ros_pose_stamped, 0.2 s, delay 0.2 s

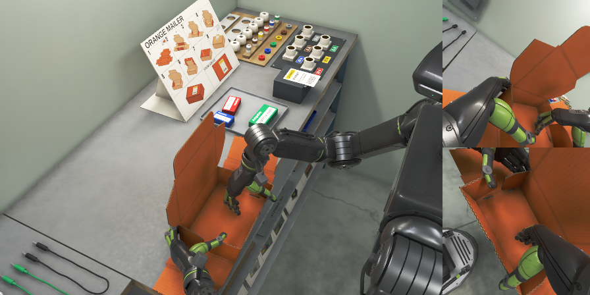R 416 -55 857, -38 -20 -90, 79 43 -43, 93, tips 16 -14 122, 20 93 127, 4 96 125, -12 94 122, -27 95 107. L 489 104 889, 5 -98 -19, -100 -7 7, 96, tips 20 16 120, 21 -111 121, 4 -112 122, -12 -112 119, -28 -109 99. Base. Camera 119 696 1797, 34 -66 -67, -89 -46 0
right_pose: {position: {x: 0.4162, y: -0.0553, z: 0.8574}, orientation: {x: -0.499, y: -0.838, z: 0.187, w: 0.114}}
right_gripper: {position: 0.0934}
right_thumb: {thumb_x: 0.0162, thumb_y: -0.0139, thumb_z: 0.1223}
right_index: {index_x: 0.0201, index_y: 0.0929, index_z: 0.1266}
right_middle: {middle_x: 0.0037, middle_y: 0.0960, middle_z: 0.1252}
right_ring: {ring_x: -0.0124, ring_y: 0.0942, ring_z: 0.1218}
right_little: {little_x: -0.0275, little_y: 0.0953, little_z: 0.1069}
left_pose: {position: {x: 0.4893, y: 0.1044, z: 0.8887}, orientation: {x: 0.577, y: -0.511, z: 0.447, w: 0.454}}
left_gripper: {position: 0.0960}
left_thumb: {thumb_x: 0.0202, thumb_y: 0.0164, thumb_z: 0.1201}
left_index: {index_x: 0.0212, index_y: -0.1114, index_z: 0.1207}
left_middle: {middle_x: 0.0039, middle_y: -0.1121, middle_z: 0.1221}
left_ring: {ring_x: -0.0124, ring_y: -0.1117, ring_z: 0.1190}
left_little: {little_x: -0.0282, little_y: -0.1089, little_z: 0.0989}
base: {forward: 0.0000, left: 0.0000, turn_left: 0.000}

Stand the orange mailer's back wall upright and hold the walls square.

right_pose: {position: {x: 0.4129, y: -0.0568, z: 0.8478}, orientation: {x: -0.497, y: -0.836, z: 0.200, w: 0.121}}
right_gripper: {position: 0.0945}
right_thumb: {thumb_x: 0.0155, thumb_y: -0.0098, thumb_z: 0.1234}
right_index: {index_x: 0.0206, index_y: 0.0990, index_z: 0.1255}
right_middle: {middle_x: 0.0038, middle_y: 0.0983, middle_z: 0.1254}
right_ring: {ring_x: -0.0124, ring_y: 0.0940, ring_z: 0.1218}
right_little: {little_x: -0.0275, little_y: 0.0949, little_z: 0.1072}
left_pose: {position: {x: 0.4859, y: 0.1032, z: 0.8749}, orientation: {x: 0.576, y: -0.514, z: 0.447, w: 0.451}}
left_thumb: {thumb_x: 0.0156, thumb_y: 0.0121, thumb_z: 0.1213}
left_index: {index_x: 0.0204, index_y: -0.1085, index_z: 0.1218}
left_middle: {middle_x: 0.0039, middle_y: -0.1102, middle_z: 0.1231}
left_ring: {ring_x: -0.0122, ring_y: -0.1085, ring_z: 0.1209}
left_little: {little_x: -0.0281, little_y: -0.1046, little_z: 0.1022}
base: {forward: -0.0002, left: 0.0000, turn_left: 0.000}
